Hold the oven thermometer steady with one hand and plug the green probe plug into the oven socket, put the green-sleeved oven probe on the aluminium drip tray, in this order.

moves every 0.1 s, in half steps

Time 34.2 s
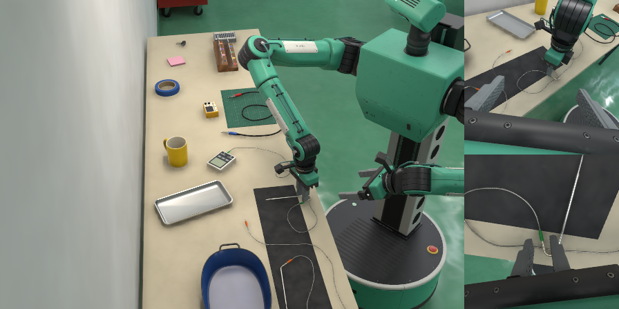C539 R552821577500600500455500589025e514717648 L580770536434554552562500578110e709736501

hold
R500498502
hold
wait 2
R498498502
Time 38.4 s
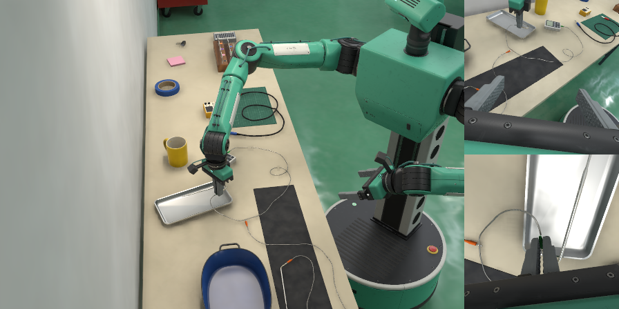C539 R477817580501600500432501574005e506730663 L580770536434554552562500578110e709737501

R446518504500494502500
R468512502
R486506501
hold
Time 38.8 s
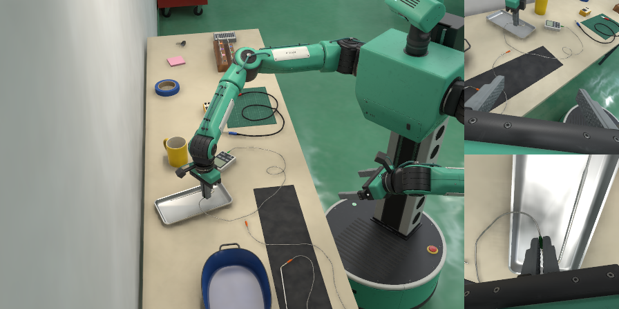C539 R469821580500600500430500572005e506734661 L580770536434554552562500578110e709736501

R502498502
hold
hold
hold
R504498502
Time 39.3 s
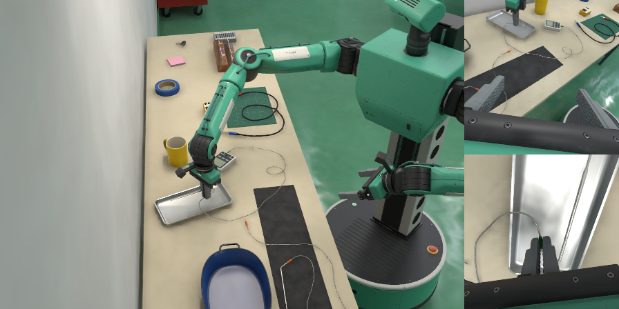C539 R469821580500600500430500572005e506734661 L580770536434554552562500578110e709737501

hold
hold
hold
R502504502
R502512502
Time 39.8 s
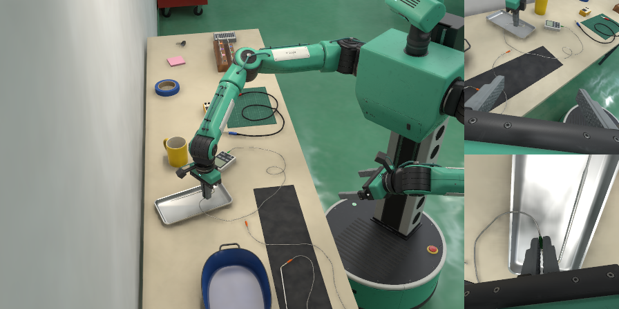C539 R469821580500600500430500572005e506735661 L580770536434554552562500578110e709737501

R502520502
R500522500
R500520500
R502514502
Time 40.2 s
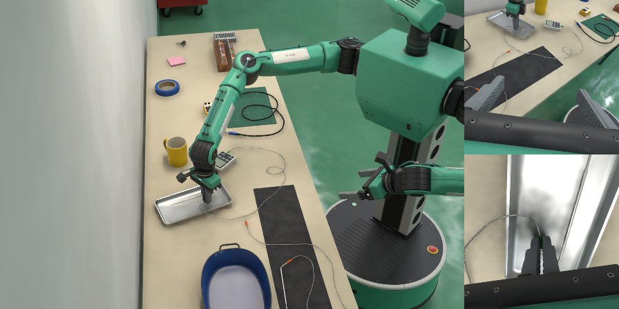C539 R469826580500600500431500572005e506738660 L580770536434554552562500578110e709737501

hold
hold
hold
R502498502500500500513
hold
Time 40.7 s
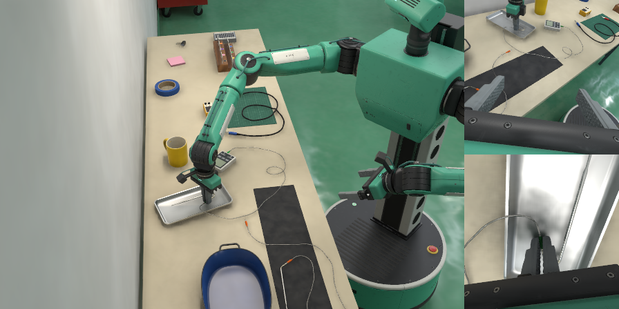C539 R469827580500600500430500572011e506738660 L580770536434554552562500578110e709736501

hold
hold
R500494500
R500486500
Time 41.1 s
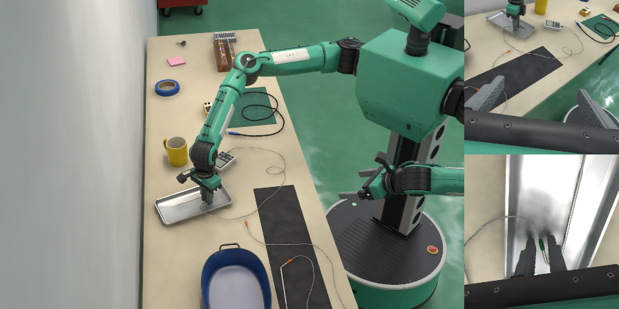C539 R469827580500600500430500572018e506738660 L580770536434554552562500578110e709737501

R502470502e502484496
R504456504e502474502
R510442507e499472508
R517434513e499466520
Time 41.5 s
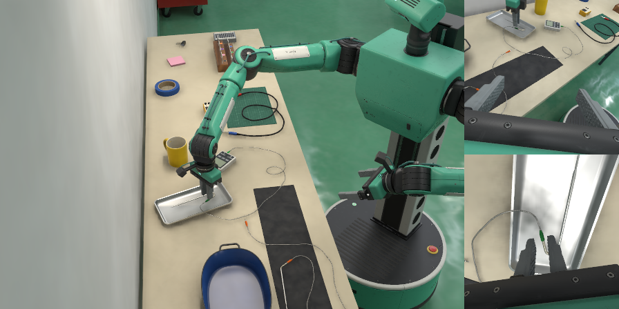C539 R470818580500600500431500572018e506732662 L580770536434554552562500578110e709736501

R526426522500498500507e498458532
R534422529e499452540
R536420531500500500507e501454542
R536424529e503460540
